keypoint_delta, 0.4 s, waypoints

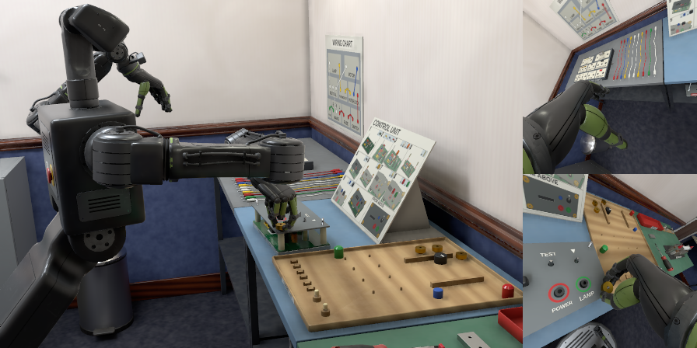R 26 495 1423, -2 100 4, 84 4 -54, 17, tips 17 29 125, 24 61 126, 7 62 125, -10 43 56, -22 42 51. L -351 259 1869, 0 100 0, -70 -1 -71, 96, tips 15 12 123, 21 -106 124, 4 -106 125, -13 -107 122, -28 -104 102. Base. Camera 579, -1 25 97, 100 5 0

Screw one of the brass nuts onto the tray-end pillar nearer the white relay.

R500500498517501493486499502t500517494i498493498m499492497r499500500l500500500 L501500499 B500500500
